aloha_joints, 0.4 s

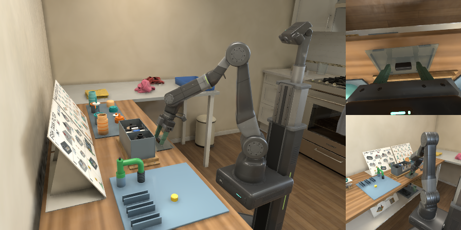R joints 38 23 97 20 42 -47, 422 -298 26, 39 -2 -92, 6 100 0, 70. Torso joints 341. Base. Camera 908 745 573, -45 -83 -34, -88 47 3
[0.664, 0.401, 1.701, 0.345, 0.729, -0.822, 0.64, 0.341, 0.000, 0.000, 0.000]

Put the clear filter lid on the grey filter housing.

[0.663, 0.399, 1.703, 0.344, 0.726, -0.822, 0.31, 0.341, 0.000, 0.000, 0.000]
